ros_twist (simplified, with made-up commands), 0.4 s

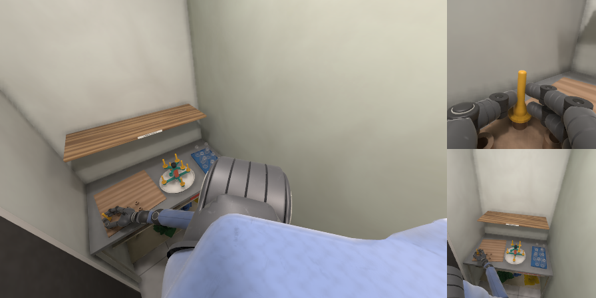R 890 -387 840, 98 16 -13, 16 -99 0, 10, tips 0 -17 177, 15 14 178, -15 19 178. Base. Head -77 38. Camera 74 -91 1760, 18 -77 -62, -97 -23 0

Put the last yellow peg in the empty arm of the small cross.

twist: {linear: {x: -0.003, y: -0.002, z: 0.032}, angular: {x: -0.01, y: 0.00, z: -0.01}}
gripper: {position: 0.000}
thumb: {thumb_x: 0.000, thumb_y: 0.015, thumb_z: -0.008}
index: {index_x: 0.000, index_y: -0.016, index_z: -0.006}
middle: {middle_x: 0.000, middle_y: -0.013, middle_z: -0.006}
cmd_vel: {linear: {x: 0.000, y: 0.000}, angular: {z: 0.000}}
head: {pan: 0.00, tilt: 0.00}
